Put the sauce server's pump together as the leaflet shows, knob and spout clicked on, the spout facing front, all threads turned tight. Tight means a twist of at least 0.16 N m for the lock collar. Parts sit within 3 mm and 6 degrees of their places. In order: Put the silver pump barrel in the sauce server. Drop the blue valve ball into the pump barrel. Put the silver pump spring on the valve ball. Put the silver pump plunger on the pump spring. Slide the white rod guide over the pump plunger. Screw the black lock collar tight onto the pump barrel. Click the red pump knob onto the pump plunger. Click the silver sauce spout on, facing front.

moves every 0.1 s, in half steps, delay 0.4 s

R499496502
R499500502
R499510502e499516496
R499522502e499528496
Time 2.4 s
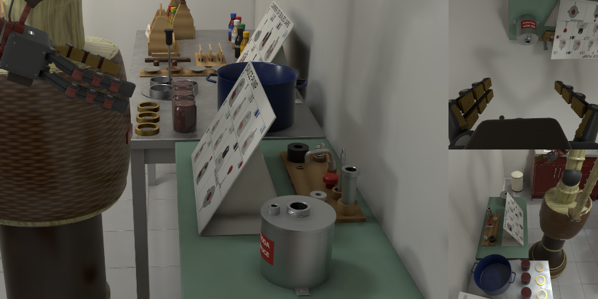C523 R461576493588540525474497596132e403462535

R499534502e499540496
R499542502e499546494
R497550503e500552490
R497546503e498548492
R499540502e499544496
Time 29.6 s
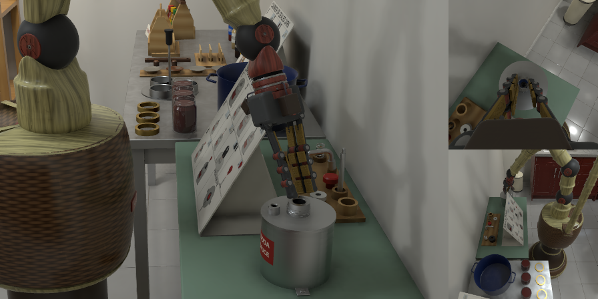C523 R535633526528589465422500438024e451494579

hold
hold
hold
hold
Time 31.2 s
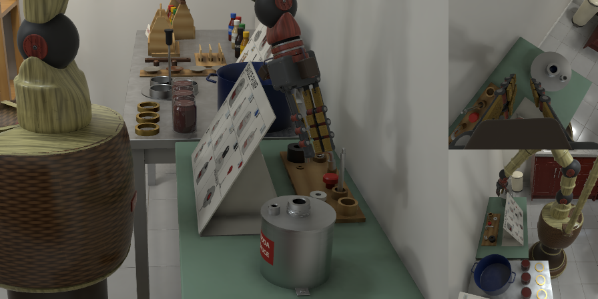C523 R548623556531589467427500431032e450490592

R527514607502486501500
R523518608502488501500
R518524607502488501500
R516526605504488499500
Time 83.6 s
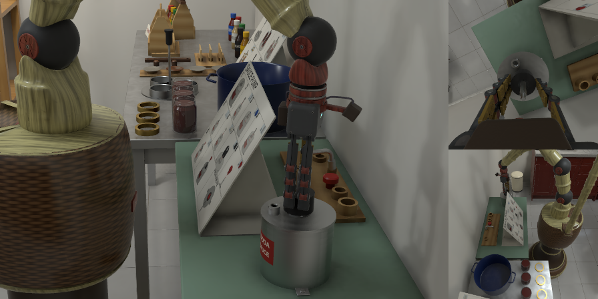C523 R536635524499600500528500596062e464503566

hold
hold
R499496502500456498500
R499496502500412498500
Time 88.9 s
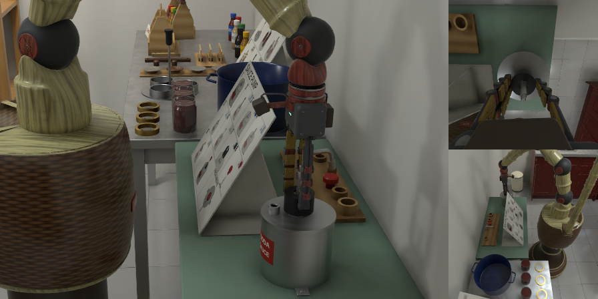C523 R536636524500600500493500400054e463503566

R498498500496610501500
R498498500497610503500
R498498500497610503500
R498498500499610502500
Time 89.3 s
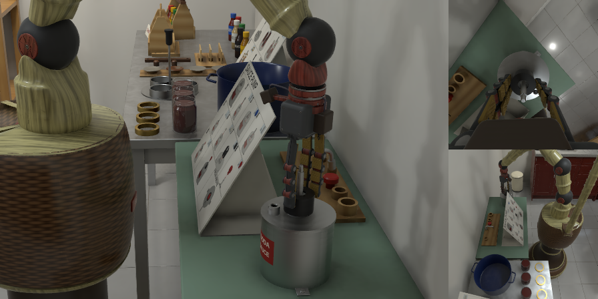C523 R536636524500600501424501435054e464503566

R498498500499610502500
R498498500499610502500
R498498500499610504500
R498498500499610504500
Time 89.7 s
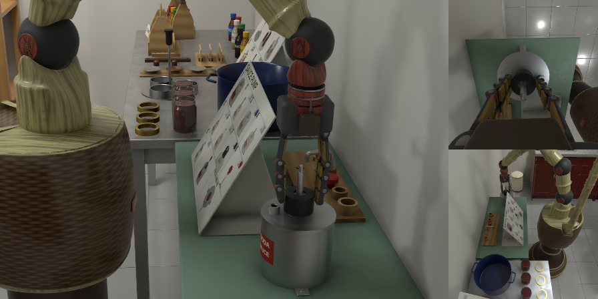C523 R536636524501600500400501509054e463503566

R498498500499610504500
R498498500500610502500
R498498500500610502500
R498498500500604500510
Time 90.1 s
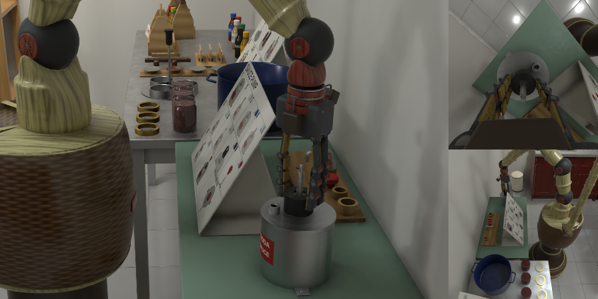C523 R536636524500600500437500578054e463503566

R498496500500574500508
R498496500500540500500
hold
R498496500500504500500
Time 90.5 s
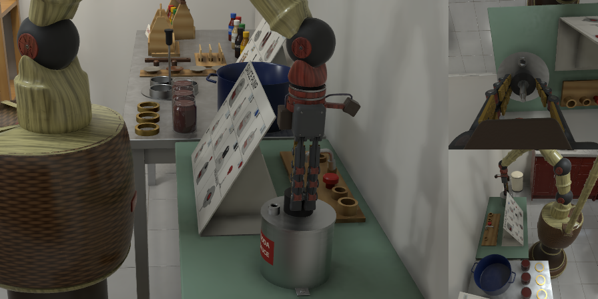C523 R536636524500600500510500599054e464503566

hold
hold
hold
hold
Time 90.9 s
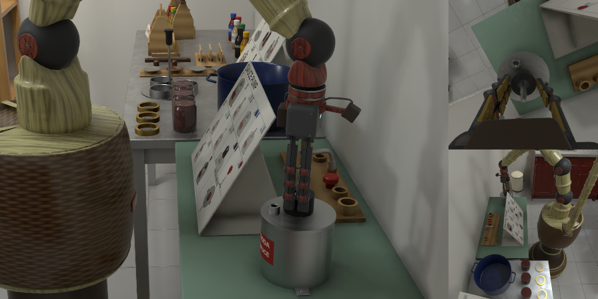C523 R536636524500600500528500596063e464503566

R499496502500454500500
R499496502500408500500
R499498502500388500500
R497498503502388500500
R497496503502386500500
R498496500501386498500
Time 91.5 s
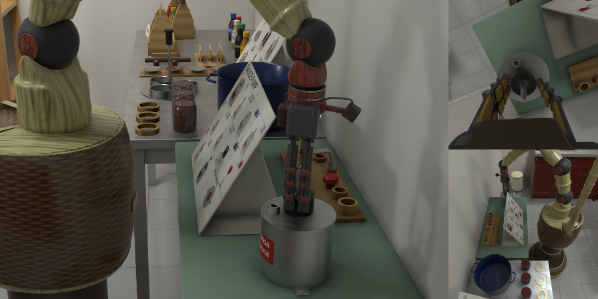C523 R536636524500600500507500600063e464503566

R499496502501388498500
R497496503500388500500
R499496502500386500500
R499496502502386500500
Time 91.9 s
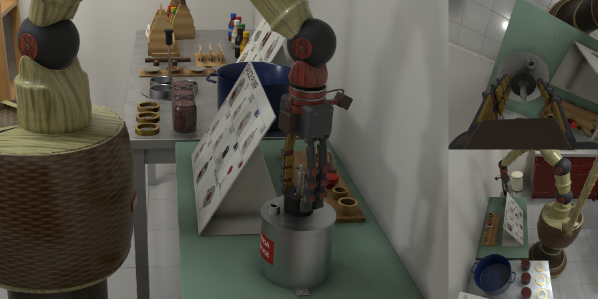C523 R536636524499600500432500573063e464503566

R498496500502388500500
R498496500501388498500
R499498502501388498500
R497496503500386500500
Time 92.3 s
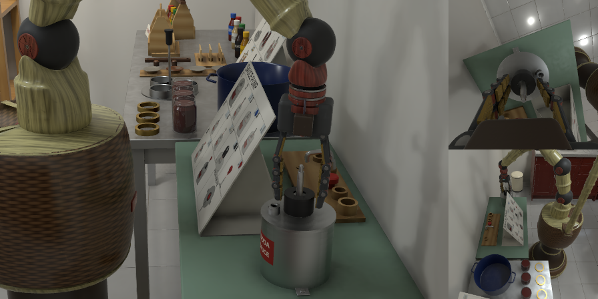C523 R536636524499600500400499500063e464503566

R497496503500386500500
R499496502500388498500
R498496500501388498500
R498496500502388500500
